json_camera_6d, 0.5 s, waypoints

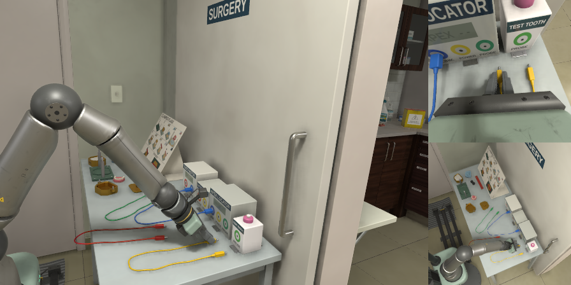R -14 305 930, 59 69 42, 35 25 -90, 11. Camera 549, 5 -97 -25
{"arm": {"position": [-0.014, 0.305, 0.930], "rotation": [0.731, -0.676, 0.093, 0.349, 0.253, -0.902], "gripper": 0.011}}

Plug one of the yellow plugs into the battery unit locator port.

{"arm": {"position": [-0.031, 0.241, 0.958], "rotation": [0.721, -0.684, 0.116, 0.382, 0.253, -0.889], "gripper": 0.000}}
